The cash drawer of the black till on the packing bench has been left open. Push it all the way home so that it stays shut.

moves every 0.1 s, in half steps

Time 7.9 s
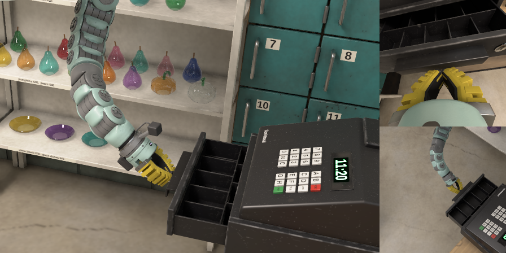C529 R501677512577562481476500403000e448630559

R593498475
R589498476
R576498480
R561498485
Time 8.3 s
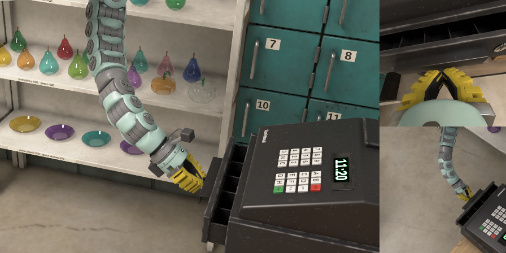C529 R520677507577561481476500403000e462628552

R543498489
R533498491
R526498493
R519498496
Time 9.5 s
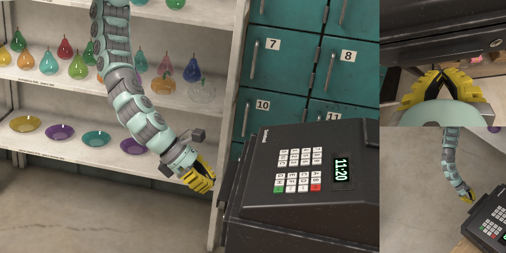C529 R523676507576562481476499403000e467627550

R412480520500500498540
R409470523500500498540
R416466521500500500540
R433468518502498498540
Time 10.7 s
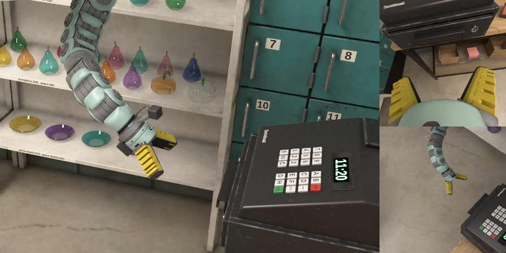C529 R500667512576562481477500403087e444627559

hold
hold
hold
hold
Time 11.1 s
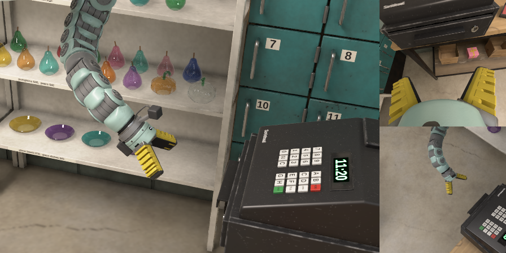C529 R500667512576562481477500403087e444627559

hold
hold
hold
hold
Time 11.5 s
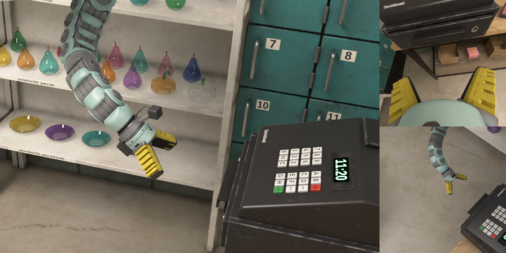C529 R500667512576562481477500403087e444627559

hold
hold
hold
hold
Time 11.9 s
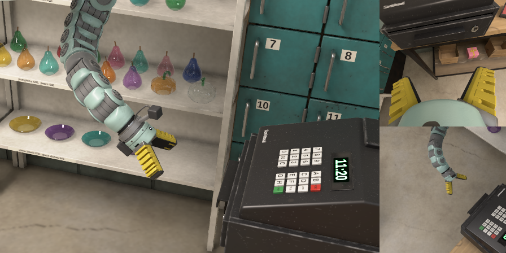C529 R500667512576562481477500403087e444627559

done
